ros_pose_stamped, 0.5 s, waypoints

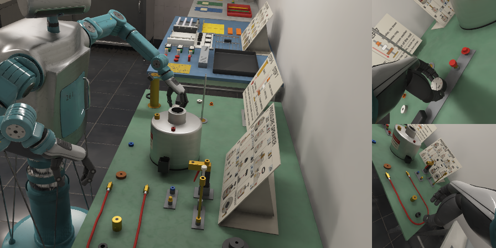R 329 -416 237, 0 0 -100, 87 50 0, 40, tips 15 19 124, 21 74 125, 4 74 125. L 439 470 54, 0 0 -100, -96 27 0, 36, tips 15 -21 124, 24 -72 125, 7 -72 125. Base. Camera 723 -1173 868, -12 87 -48, 98 17 6
right_pose: {position: {x: 0.3293, y: -0.4159, z: 0.2368}, orientation: {x: 0.500, y: 0.866, z: 0.000, w: 0.000}}
right_gripper: {position: 0.0398}
right_thumb: {thumb_x: 0.0152, thumb_y: 0.0194, thumb_z: 0.1245}
right_index: {index_x: 0.0210, index_y: 0.0739, index_z: 0.1253}
right_middle: {middle_x: 0.0042, middle_y: 0.0745, middle_z: 0.1251}
left_pose: {position: {x: 0.4389, y: 0.4699, z: 0.0543}, orientation: {x: -0.604, y: 0.797, z: 0.001, w: 0.000}}
left_gripper: {position: 0.0357}
left_thumb: {thumb_x: 0.0153, thumb_y: -0.0211, thumb_z: 0.1239}
left_index: {index_x: 0.0236, index_y: -0.0716, index_z: 0.1254}
left_middle: {middle_x: 0.0066, middle_y: -0.0720, middle_z: 0.1251}
base: {forward: 0.0000, left: 0.0000, turn_left: 0.000}

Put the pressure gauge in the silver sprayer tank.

right_gripper: {position: 0.0395}
right_thumb: {thumb_x: 0.0152, thumb_y: 0.0197, thumb_z: 0.1244}
right_index: {index_x: 0.0210, index_y: 0.0738, index_z: 0.1253}
right_middle: {middle_x: 0.0042, middle_y: 0.0744, middle_z: 0.1251}
left_pose: {position: {x: 0.4391, y: 0.4698, z: 0.0698}, orientation: {x: -0.604, y: 0.797, z: 0.001, w: 0.000}}
left_gripper: {position: 0.0209}
left_thumb: {thumb_x: 0.0162, thumb_y: -0.0334, thumb_z: 0.1220}
left_index: {index_x: 0.0228, index_y: -0.0654, index_z: 0.1244}
left_middle: {middle_x: 0.0061, middle_y: -0.0648, middle_z: 0.1232}
